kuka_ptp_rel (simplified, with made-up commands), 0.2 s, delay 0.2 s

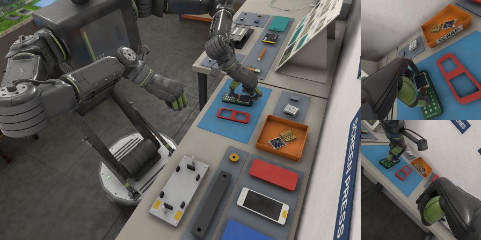R joints 101 30 -104 133 -137 71 -90, 401 -2 93, 16 8 -98, 89 43 18, 0, tips 21 44 81, 17 48 124, 6 44 75, -10 40 66, -23 39 60. L joints 72 51 -82 113 40 -84 85, 509 228 12, 1 0 -100, -94 -35 -1, 23, tips 17 -21 107, 17 -72 108, 6 -45 63, -10 -43 56, -22 -42 51. Torso joints 372. Base. Camera 822 -403 655, -49 47 -73, 76 65 -9

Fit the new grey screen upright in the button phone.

L: PTP_REL {A1 -0.18, A2 0.02, A3 -0.05, A4 -0.10, A5 -0.17, A6 0.19, A7 0.02}
L: GRIP(7.4)
